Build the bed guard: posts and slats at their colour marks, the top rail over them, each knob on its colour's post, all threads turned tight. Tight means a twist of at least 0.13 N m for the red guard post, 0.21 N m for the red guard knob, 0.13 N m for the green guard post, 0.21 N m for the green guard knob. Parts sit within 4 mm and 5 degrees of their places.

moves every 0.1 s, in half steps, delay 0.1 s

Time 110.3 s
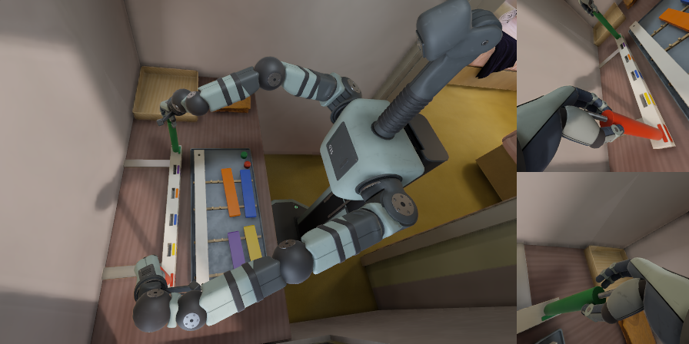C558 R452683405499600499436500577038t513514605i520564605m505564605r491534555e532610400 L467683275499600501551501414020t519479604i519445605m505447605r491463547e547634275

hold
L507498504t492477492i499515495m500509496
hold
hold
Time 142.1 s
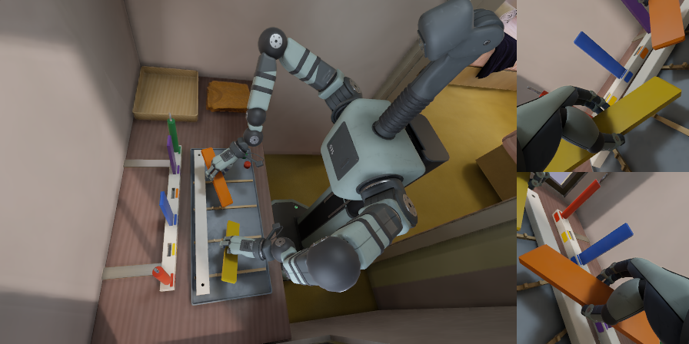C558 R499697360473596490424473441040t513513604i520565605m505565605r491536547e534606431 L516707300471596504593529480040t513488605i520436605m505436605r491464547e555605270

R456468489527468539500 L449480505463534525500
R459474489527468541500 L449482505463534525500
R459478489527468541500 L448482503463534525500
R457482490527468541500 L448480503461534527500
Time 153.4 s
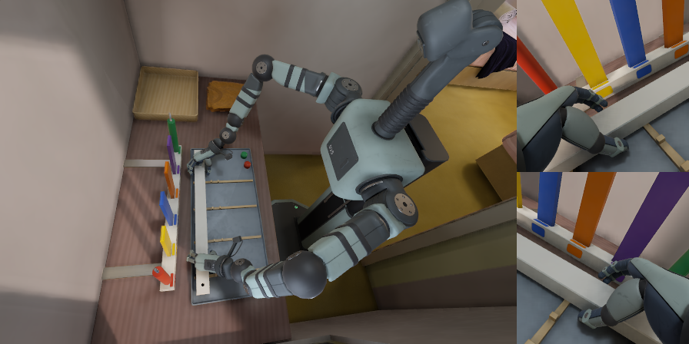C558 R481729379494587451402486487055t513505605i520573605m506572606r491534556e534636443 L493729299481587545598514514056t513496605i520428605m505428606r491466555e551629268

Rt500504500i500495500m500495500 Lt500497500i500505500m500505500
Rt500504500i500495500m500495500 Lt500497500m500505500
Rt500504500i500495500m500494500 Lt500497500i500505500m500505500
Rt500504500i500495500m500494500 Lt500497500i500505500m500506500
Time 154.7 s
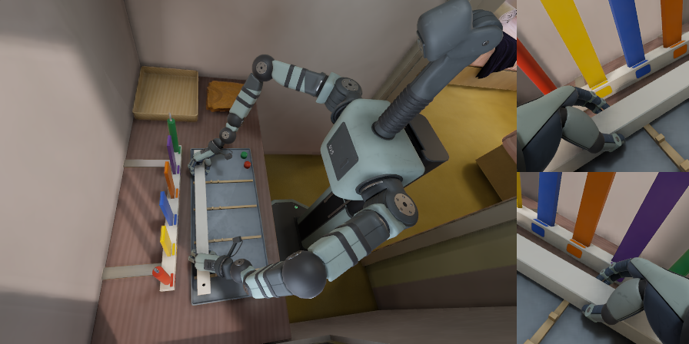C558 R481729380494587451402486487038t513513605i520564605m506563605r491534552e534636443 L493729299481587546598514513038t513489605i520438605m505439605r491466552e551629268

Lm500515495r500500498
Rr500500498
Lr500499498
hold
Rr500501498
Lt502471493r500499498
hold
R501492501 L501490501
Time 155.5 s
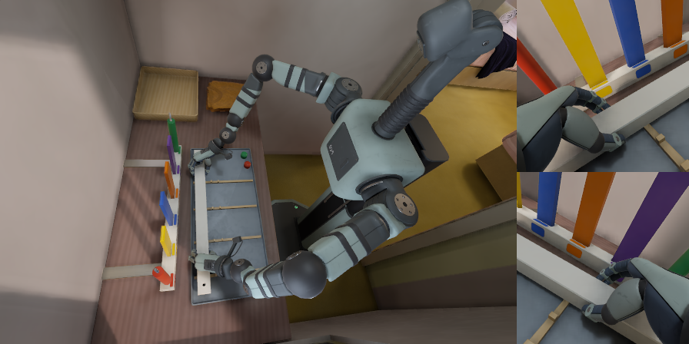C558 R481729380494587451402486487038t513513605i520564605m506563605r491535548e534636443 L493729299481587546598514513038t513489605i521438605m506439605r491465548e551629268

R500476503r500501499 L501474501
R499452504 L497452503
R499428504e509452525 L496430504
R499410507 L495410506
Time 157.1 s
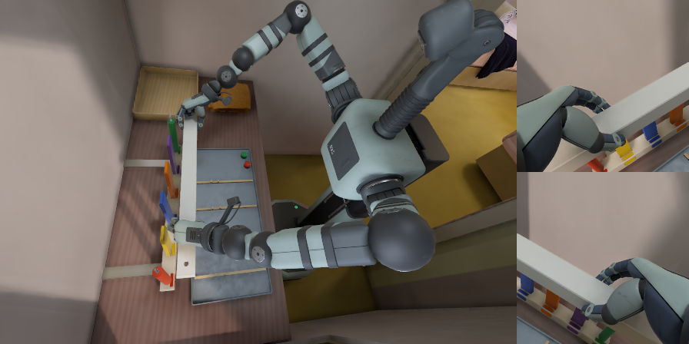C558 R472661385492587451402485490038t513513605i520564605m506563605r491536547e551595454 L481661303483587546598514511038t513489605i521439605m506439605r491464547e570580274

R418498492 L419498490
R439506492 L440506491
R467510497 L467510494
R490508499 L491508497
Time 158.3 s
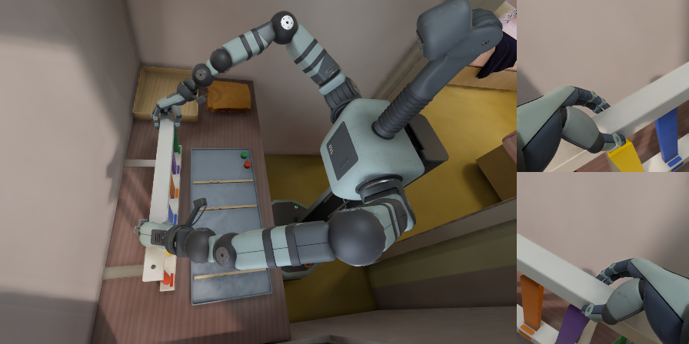C558 R455663383493587451402486490038t513513605i520564605m506563605r491536547e542600444 L464663302483587546598513511038t513489605i521439605m506439605r491464547e559590278

R501500501500500497500 L504500498500500497500
R501500501 L503502497
R501500501500500497500 L501500499500500497500
R503502503 L501500499
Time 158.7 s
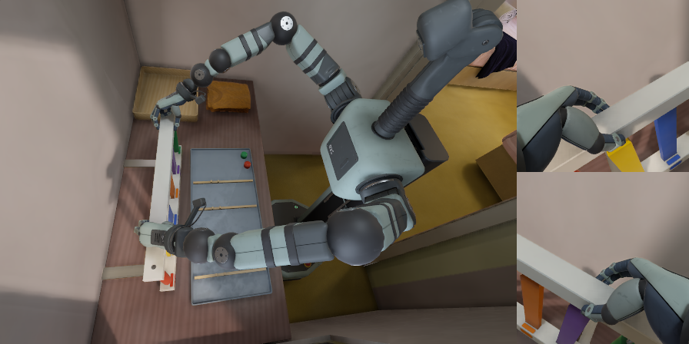C558 R455664383494587451401488490038t513513605i521564605m506563605r491536547e541600443 L464664302484587546599512511038t513489604i519438605m506439605r491464547e559590278

R503502503501500499500 L504500498
R503502503501500499500 L504502498501500499500
R504500501500500497500
R504500501 L503502497500498497500
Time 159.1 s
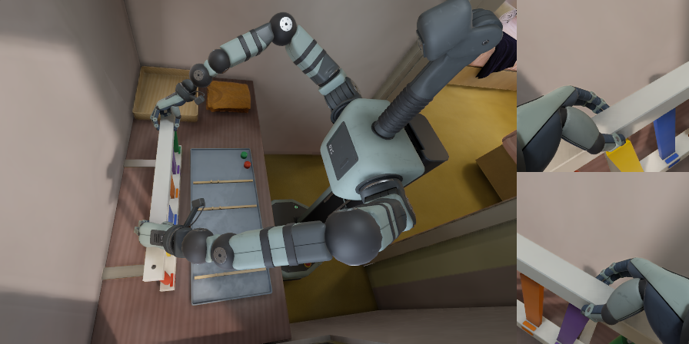C558 R455665383496587452401490490038t513513605i521564605m506563605r491536547e541600443 L464664302486587547599511510038t513489604i519438605m506439605r491464547e558591278

R501502501 L503502497
R501506501 L503504500
R503508503 L504506498500500500500
R504508501 L504508498
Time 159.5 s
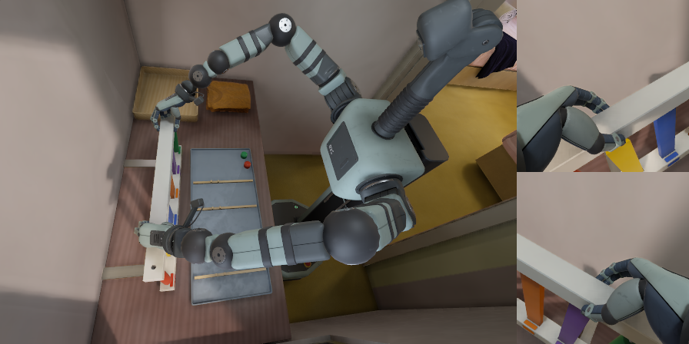C558 R455666383497587451401490490038t513513605i521564605m506563605r491536547e541601442 L464666302487588546599509511038t513489604i519438605m506439605r491464547e558591278

R504506501 L503508497
R504506501 L503508497
R504508501 L504508498
R503510503 L504508498
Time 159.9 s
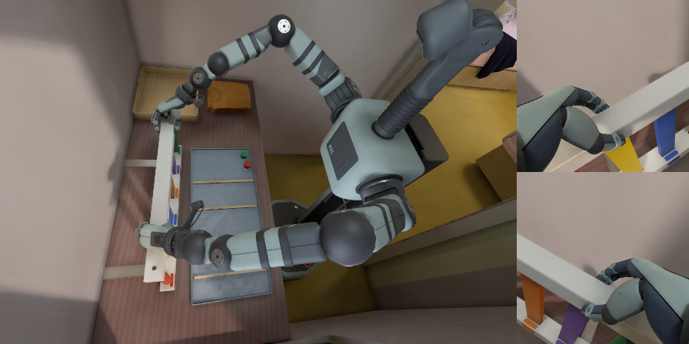C558 R455668383497587451401490490038t513513605i521564605m506563605r491536547e540602442 L464668302487588546599509510038t513489604i519438605m506439605r491464547e557592278

R501508501 L504508498
R501508501 L503508497
R503506500 L503508497
R504508501 L504508498
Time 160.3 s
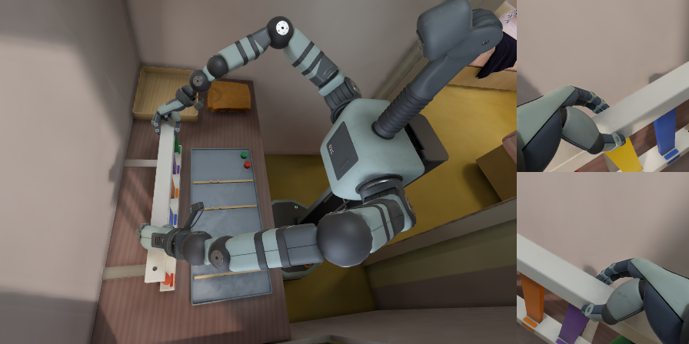C558 R455671383497587451401490490038t513513605i521564605m506563605r491536547e539603442 L464670302487588546599509510038t513489604i519438605m506439605r491464547e556594278

R504508501 L504506498
R504508501 L504508498
R504508501 L504508498
R504510501 L504512498
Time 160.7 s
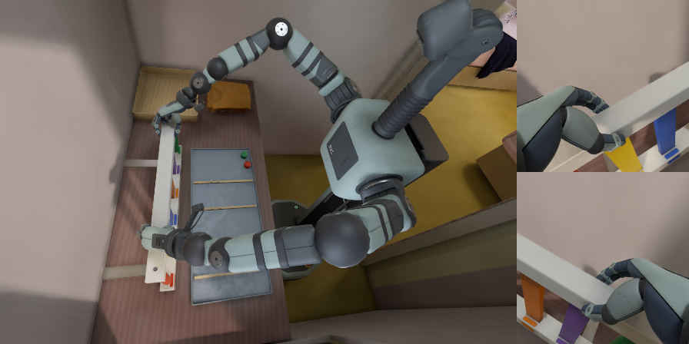C558 R455672383496587451401490490038t513513605i521564605m506563605r491536547e539604442 L464672302486588546599510511038t513489604i519438605m506439605r491464547e556595278

R501514501 L503516497
R500516500 L501520499
R500498500 L501500499
L503498500500500497500t501471493i499514497
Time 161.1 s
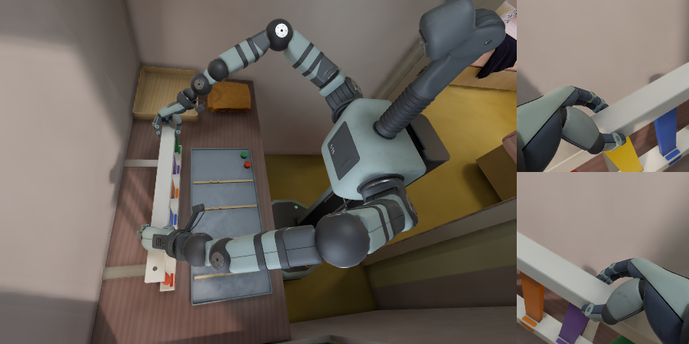C558 R455673383495587451401489490038t513513605i521564605m506563605r491536547e538605442 L464672302485587546599511510038t514489604i519439605m506439605r491464547e555596278

hold
L504500498
hold
hold
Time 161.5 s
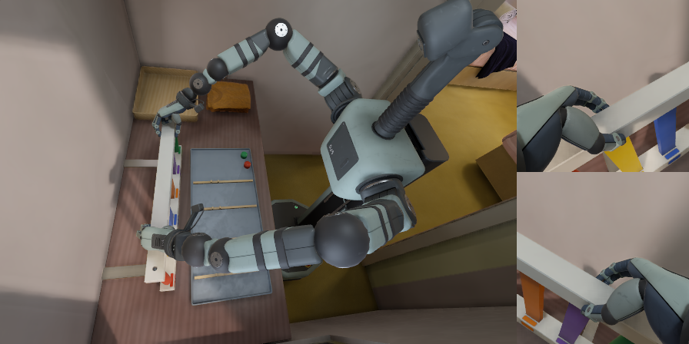C558 R455673383496587451401490490038t513513605i521564605m506563605r491536547e539604442 L464672302486588546599510510038t514489604i520439605m506439605r491464547e556595278

hold
R503494500 L504496498
R503492500 Lt500471493
hold
R503494500501500499500 L501496499501498499500
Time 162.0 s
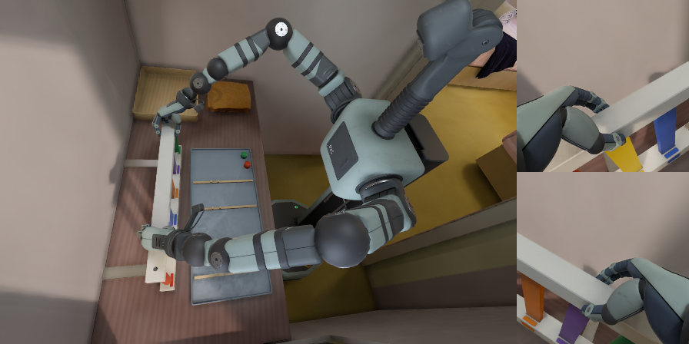C558 R455672383496587451401490490038t513513605i521564605m506563605r491536547e539604442 L464672301487588546599510510038t514489604i520438605m506439605r491464547e556595278

L501498499
R503496500503500500500
L504500498501500501500
R503496500
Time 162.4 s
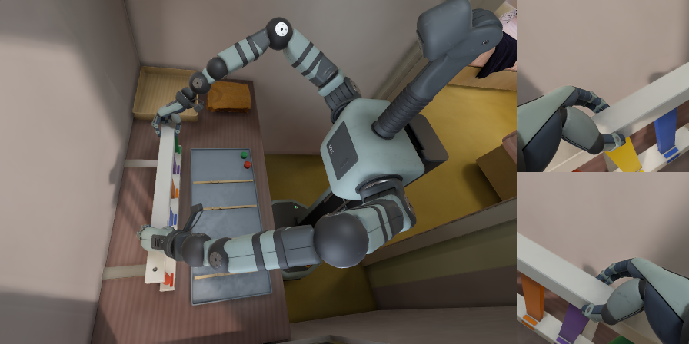C558 R455672383497588453401491490038t513513605i521564605m506563605r491536547e539604441 L464672301487587547599509511038t513489604i519439605m506439605r491464547e555595278

L506500497
R506498500 L507498498500500500500
R509498503 L508500500
R509500505 L509500503
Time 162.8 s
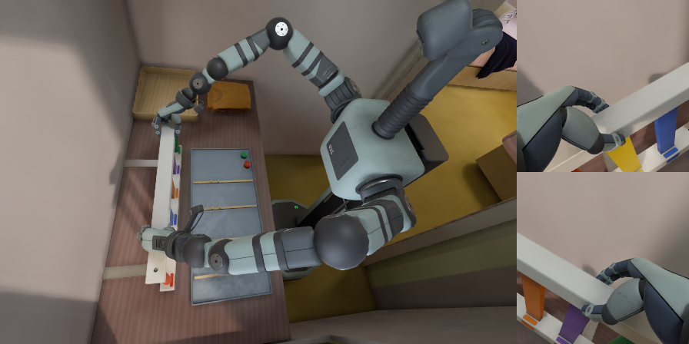C558 R455672382497588453401491490038t513513605i521564605m506563605r491536547e539603441 L464673301487587547599509511038t513489604i520438606m506439606r491464547e556595277

R504500504 L506502503
R502504504501500499500 L503504503
R500506503 L503506500
R501508501 L504508498
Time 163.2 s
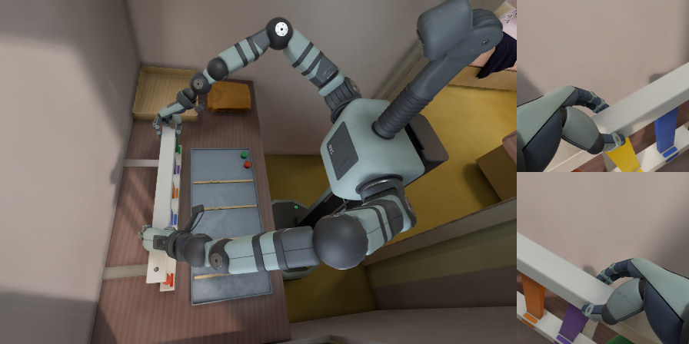C558 R455673383497588453401491490038t513513605i521564605m506563605r491536547e539604442 L464674302487587547599509511038t513489604i520438606m506439606r491464547e555596277

R503508500 L504510498
R506506500 L506508497
hold
hold
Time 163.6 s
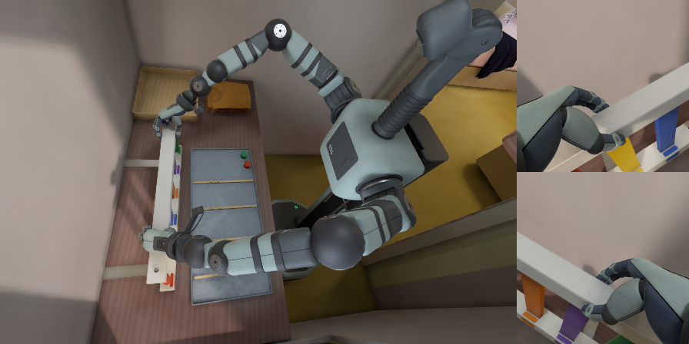C558 R455675383497588453401491490038t513513605i521564605m506563605r491536547e538605441 L464675301487587547599509511038t513489604i520438606m506439606r491464547e555597277

hold
R503500500t502524494i498487497m499488497
Rt501510498i499495499m500495499
Rt500499500i500501500m500500501
Rm500501500
Ri500501500
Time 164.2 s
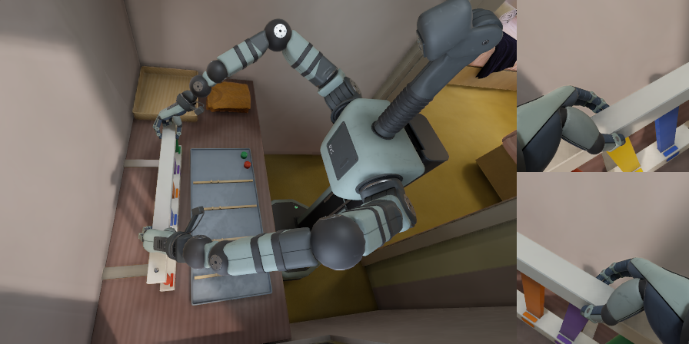C558 R455675383497588453401491490041t513511605i520565605m506564606r491536547e538605441 L464675301487587547599509511038t513489604i520438605m506439606r491464547e555597277

Rt499500500i500501500m500501499
R503498500t500498500i500502500m500502500
Rt500494500i500506500m500506500r500499502
Rt500493500i500508500m499508500r500499504
Rt500496500i500505500m499506500r500499504
Rr500499505
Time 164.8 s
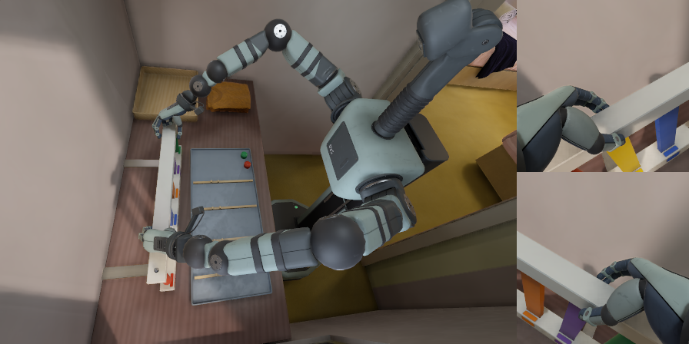C558 R455675383498588453401492490052t513506605i521571606m506570606r491535548e538605441 L464675301487587547599509511038t513489604i520438605m506439606r491464547e555597277

Rt499501500r500499505
Ri499500500
hold
R504496498r500500501
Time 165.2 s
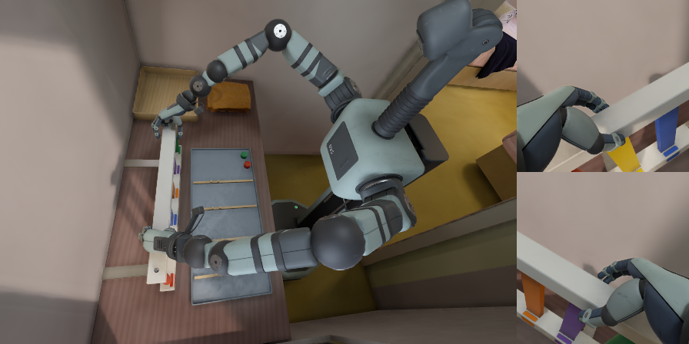C558 R455675383498588453401492490055t512506605i520573605m505573606r492534555e538605441 L464675301487587547599509511038t513489604i520438605m506439606r491464547e555597277

R504482498
R503462500
R519446506503506500500
R539440514507512498500
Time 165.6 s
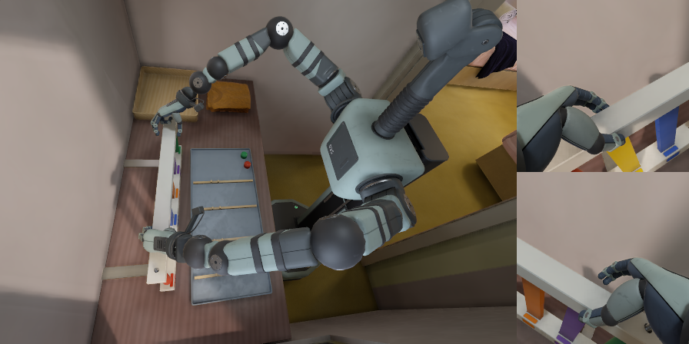C558 R455671383497588453401492490055t512506605i520573605m505573606r492534555e539603441 L464675301487587547599509511038t513489604i520439605m506439606r491464547e555597277

R569452526513522495500 Lt500471493m499515495
R593470535517530491500
R605492540521534489500
R606506541521536489500e538456503
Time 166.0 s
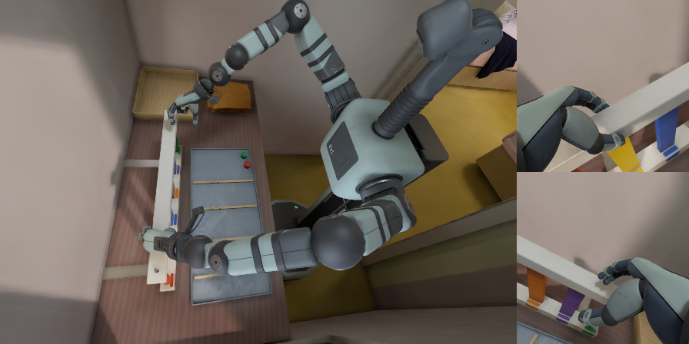C558 R470662389494592462400496506055t512506605i520573605m505573606r492534555e548591446 L464675301487587547599509511038t513489604i520438606m506439606r491464547e555597277

R602526540521534489500e522468493
R596544537519532491500e508478480
R586562534517530491500e490488466
R580574531517528491500e476500458
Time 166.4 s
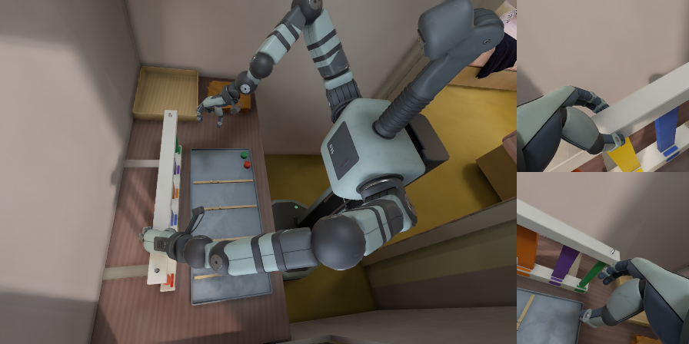C558 R491669398493597477405500530055t512506605i520573605m505573606r492534555e555583445 L464675301487587547599509512038t513489604i519439605m506439606r491464547e555597277

R572582528515524492500
R566588526514522494500
R562590525511522494500
R562592525511522494500
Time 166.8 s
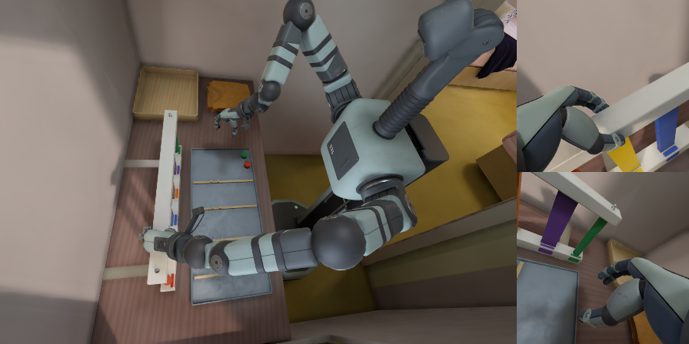C558 R505687404495599488411501546055t512506605i520573605m505573606r492534555e548584436 L464675301487587547599509512038t513489604i519439605m506439606r491464547e555597277

R560590523511520494500
R559588522513520495500
R555584521510516495500
R550578516507512498500
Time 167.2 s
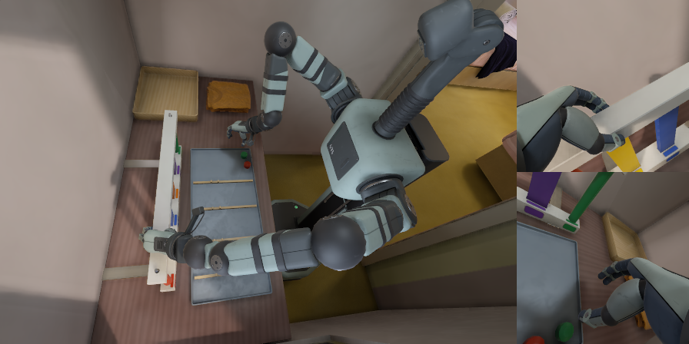C558 R518706409498600496419501558055t512506605i520573605m505573606r492534555e536596420 L464675301487587547599509512038t513489604i519439605m506439606r491464547e555597277

R543570513504508498500e472582460
R539566508
R530554506500502500500
R524540503
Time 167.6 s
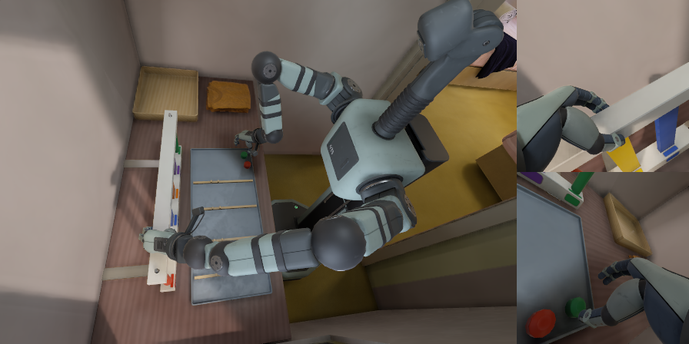C558 R527722411500600498421501562055t512506605i520573605m505573606r492534555e530613410 L464675301487587547599509512038t513489604i519439605m506439606r491464547e555597277

R514522502
hold
hold
hold
R504508498t500502500i500498500m500497500
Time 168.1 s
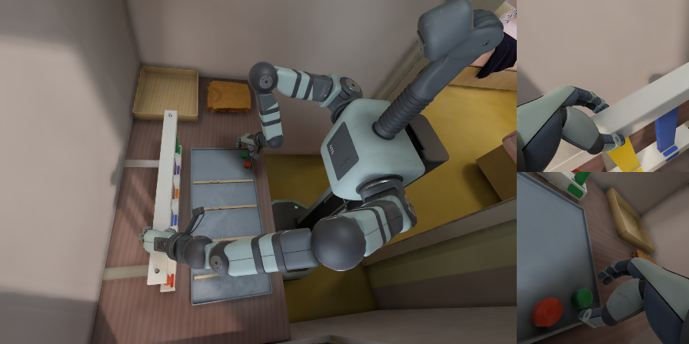C558 R529726411500600498422501562055t512506605i520573605m505573606r492534555e529620407 L464675301487587547599509512038t513489604i519439605m506439606r491464547e555597277

R504518498t500504500i500496500m500495500
R504526498i500496500m500495500
R503526500t500504500i500496500m500496500
R503522500t501500500i501500500m500499500
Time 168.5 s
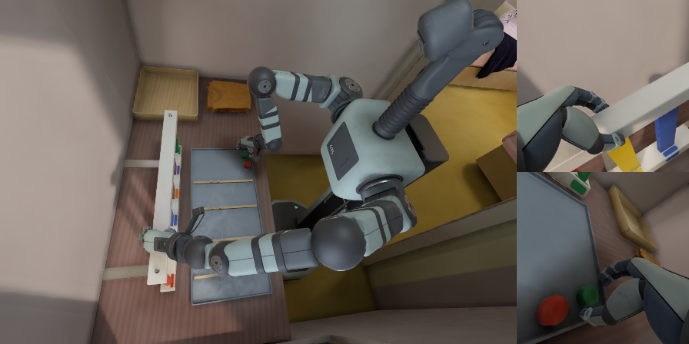C558 R529730411500600498422501562048t512509605i520569605m505568606r492534555e528623406 L464675301487587547599509512038t513489604i519439605m506439606r491464547e555597277

R501516501t501507500i500497500m500496499r500500499
R501510501t500501500i500499500m500499500r500500501
Rt500503500i500498500m500498500r500500501
Rt499499500m500501500r500500501
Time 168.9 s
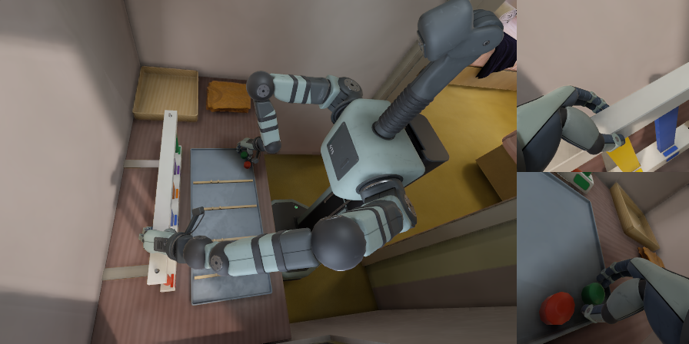C558 R529733411500600498422501562042t513513605i520567605m505566605r492534555e528627406 L464675301487587547599509512038t513489604i519439605m506439606r491464547e555597277

hold
L503498500
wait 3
Rt500501500i500499500m500499500 Lt500475495i499512497m499513495
Rt500505500i500495500m500496500 L501500501t500489499i500505499m500506498
R503500500i500495500m500495500 Lt500501500i500499500m500500501
Rt500505500i500494500m500495500 L503502503m500499500
Rt500505500i500494500m500495500 Li500499500m500499500
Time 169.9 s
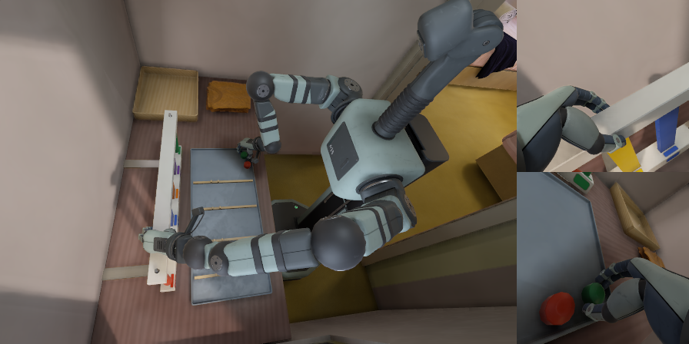C558 R529733411500600498422501562034t512516605i520562606m505563605r492534556e528627406 L464675301487587547599509512041t513491604i520438605m506438606r491464547e555597277

Rt500505500i500494500m500495500 L503500503t499500500i500499500m500499500
Rt500505500i500494500m500495500 Lt500502500i500498500m500498500
Rt500503499i500497499m500499499 Lt500505500i500493500m500493500r500500501
Rt501514496i499494498m500495498r500500498 Lt500506500i500491500m500490499r500502504
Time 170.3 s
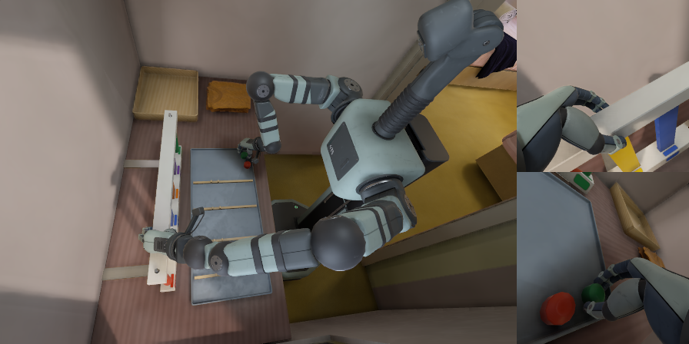C558 R529733411500600498422501562027t512518605i520557606m505558606r492534556e528627405 L464676301487587547599509511044t513492604i520436606m506436606r491463547e555597277

Rt503524492i498489496m500491496 Lt500503500r500502507
Rt503529490i498486496m500488496r500500497 Lt500499500
Rt503526491 Lr501502507
Rt503526491r500500498 Lr500501506
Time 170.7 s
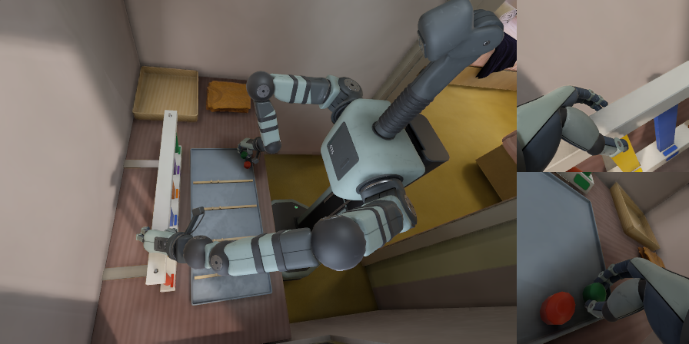C558 R529733411500600498422501562024t512521604i520557605m505558605r492534553e528627405 L464676301487587547599509511056t513496604i520427606m506427605r491466553e555597277

Rr500500498 Lr500500506
Rr500500498
Lr500500503
Rr500500498 L501498501r500500502
L501484501
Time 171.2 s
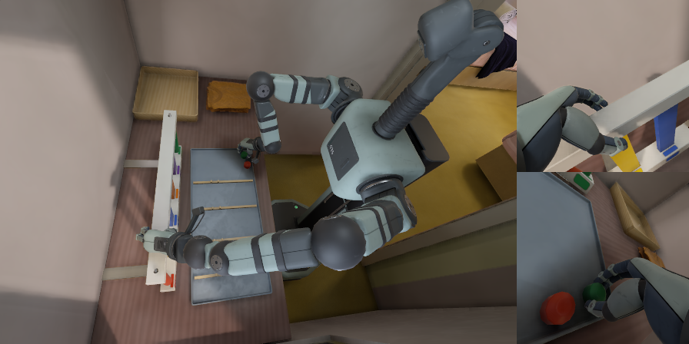C558 R529733411500600498422501562024t512521604i521557605m506558605r492534551e528627405 L464676301487587547599509511055t513494604i520427606m506427605r492467559e555597277

L501468501
R499486501r500501498 L510450512500506500500r500499497
R494468500 L519440526496510502500r500500496
R486444498 L535450554492520503500r500500496
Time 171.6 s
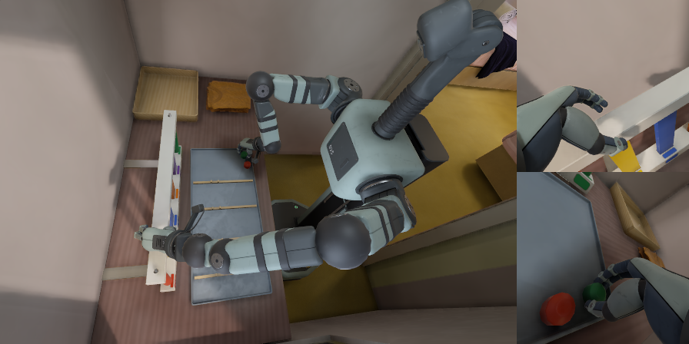C558 R529732411500600498422501562024t512521604i521557605m506558605r492534549e528626406 L465670302488587548599508510055t513494604i520427606m506427605r491467560e557594277

R477426498 L547472579490528505500
R463414496500490500500r500501499 L553486593487532505500
R452410496501476499500 L556490596486534506500
R445412495500462500500e540404595 L556492596486534506500
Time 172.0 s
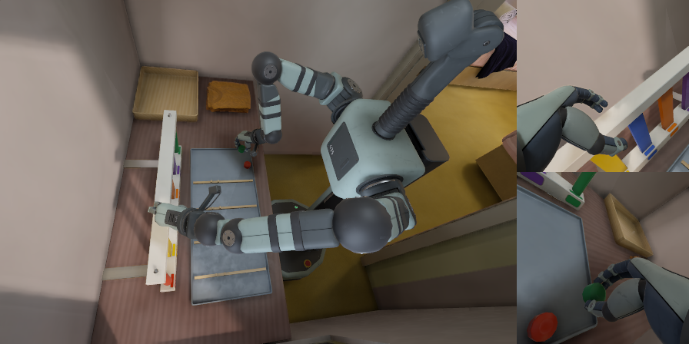C558 R523718410499600498420500560024t512521604i521557605m506558605r492535548e531610411 L473663316493590543599512492055t513494604i520427606m506427605r492467556e560585283

R440414494500450500500 L556494596487534505500
R437416494500444500500 L556500596487534505500
R437418494500440500500 L556508593486534506500
R436420493500440500500 L554518591486534506500
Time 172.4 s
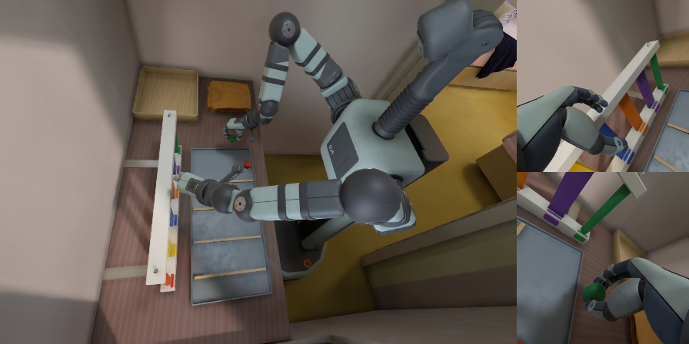C558 R510700409499600499405500531024t512521604i521557605m506558605r491536547e542592432 L485663335499594535593514466055t513494604i520427606m506427605r492467556e562579292

R436422493500440500500 L553526590487532505500
R436428493500438500500 L551536586489530503500
R436434493501438501500 L551546580489530503500
R436440493501440501500 L548552577487530505500
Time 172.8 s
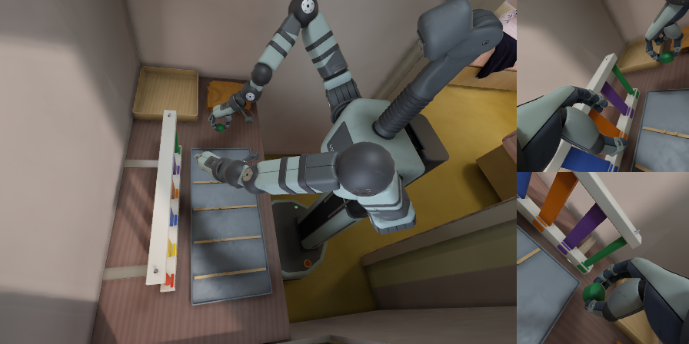C558 R496683408500600499401499489024t512521604i521557605m506558605r491536547e555588452 L497668354502597525582513444055t513494604i520427606m506427605r492467556e561578304

R436444490501440501500 L547558576489528506500
R437450491501440501500 L545564572490526505500
R439456492500442500500 L545568569492526503500e469544539
R439460492500442500500 L544570568490526505500e463554520
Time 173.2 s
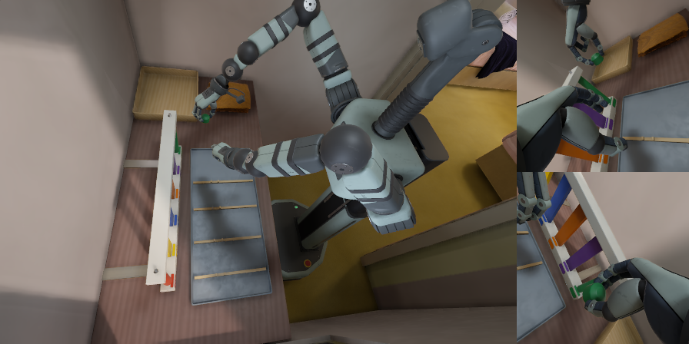C558 R482672407499600500414499449024t512521604i521557605m506558605r491536547e556589454 L506681370503599517568510427055t513494604i520427606m506427605r492467556e558583316

R437464491500440500500 L544570568490526505500e459562511
R437468488500442500500 L544568568490526505500e461568513
R437468491500442500500 L544568568490526505500e462576517
R443478494500452500500 L540562559492522503500e470574518
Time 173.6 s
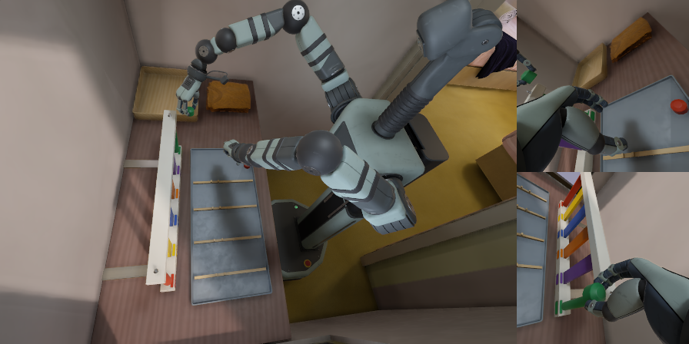C558 R468664406500600499443499418024t512521604i521557605m506558605r491536547e547593446 L515696385503600509553506415055t513494604i520427606m506427605r492467556e550595320

R449490493499464501500t504526491r500501500 L536554550492516503500e478564518
R454500493500470503500 L536550541494514503500e481564518
R466508493501482501500 L538552535496512502500e482570513
R477516495 L542558528496510502500e485572508
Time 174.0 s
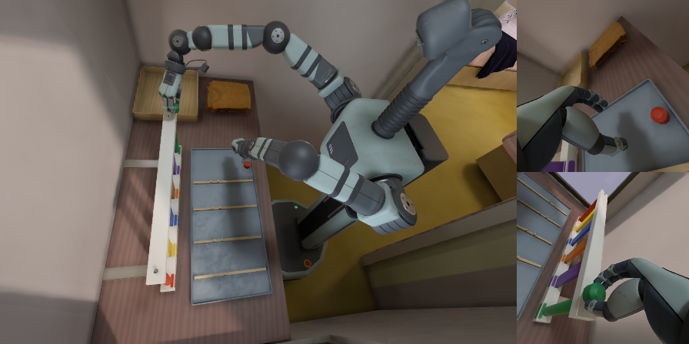C558 R456662405500600499470499405024t513521604i521557605m506558605r491536547e535606434 L523708396502600503541502409055t513494604i520427606m506427605r492467556e545609324

R490512496500500500500 L545558520497506503500e487572499
L543554513499504501500e490570493
L536542506e491566489
L527530500e492552488
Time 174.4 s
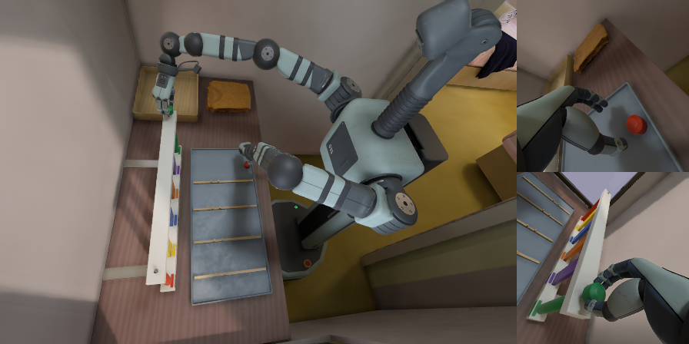C558 R452665404500600499473499404024t513521604i521557605m506557605r491536547e531615429 L531720401501600501536500407055t513494604i520427606m506427605r492467556e542624325

L514514499
L507504498
hold
R506498500
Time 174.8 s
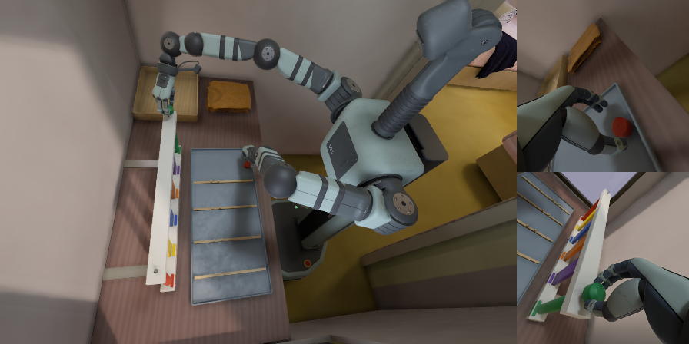C558 R453665404500600499473499404024t513521604i521557605m506557605r491536547e531615429 L534724401501600501536500407055t513494604i520427606m506427605r492467556e541630323

L501498499
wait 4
L503500497
hold
hold
hold
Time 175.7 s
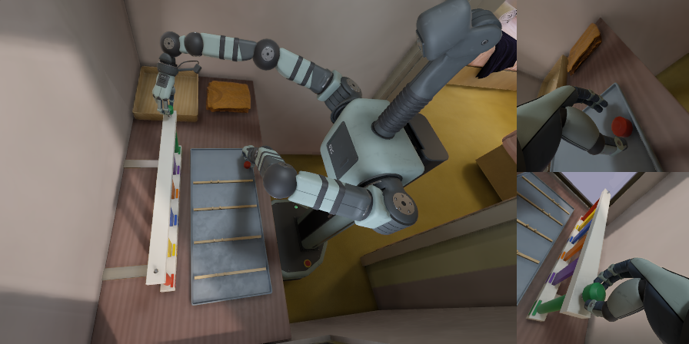C558 R452665404500600499473499404024t513521604i521557605m506557605r491536547e531615429 L534724401501600501536500407055t513494604i520427606m506427605r492467556e541630323

L501500499t500496500i500503500m500503500
R506500497 L501506499t500495500i500504500m500505500
R506502497 L500510497t500498500i501500500m500501500
R506504497 L500510497t500492500i500503500m500504500r500499499
R506504497 L500510497t500499500i500501500m500501500
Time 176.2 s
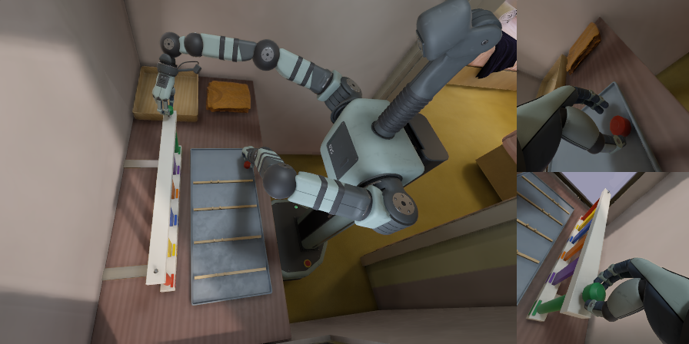C558 R452666404500600499473499404024t513521604i521557605m506557605r491536547e531615429 L534726401501600501536500407049t513491604i520429606m506430605r492467556e541631323

L501510499t500493500i499504500m500504500r500500499
R507502498 L501510499t500502500i500501500m499500500
L503510497501500501500
R507502498 L503510497m500499500r500500501
